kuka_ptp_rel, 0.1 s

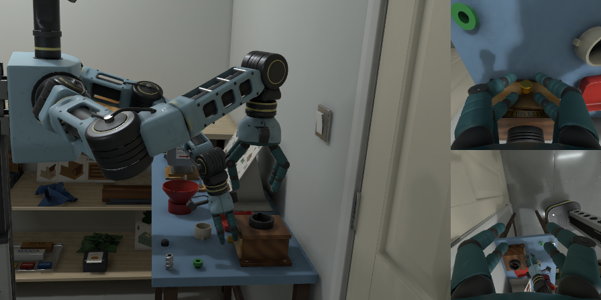R joints 62 78 -39 98 -93 114 35, 422 -450 339, 0 0 -100, -95 31 0, 62, tips 19 -39 131, 19 39 131, -19 38 131, -19 -39 131. L joints 80 -14 -115 53 -99 59 154, 508 -115 58, 25 -4 -97, 20 98 1, 27, tips 19 21 131, 19 -21 131, -19 -21 131, -19 21 131. Torso joints 765. Base. Camera 25 -1286 653, 35 90 -27, 93 -35 6

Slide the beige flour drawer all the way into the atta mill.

R: PTP_REL {A1 -0.01, A2 0.04, A3 0.01, A4 0.06, A5 0.03, A6 -0.01, A7 0.03}
R: GRIP(61.2)
L: PTP_REL {A1 1.29, A2 1.43, A3 0.39, A4 2.98, A5 0.19, A6 0.40, A7 0.24}
L: GRIP(30.2)
L: SET_thumb({thumb_x 0.0, thumb_y 1.0, thumb_z -0.5})
L: SET_index({index_x 0.0, index_y -1.0, index_z 0.0})
L: SET_middle({middle_x 0.0, middle_y -1.4, middle_z -0.1})
L: SET_ring({ring_x 0.0, ring_y 1.2, ring_z 0.0})
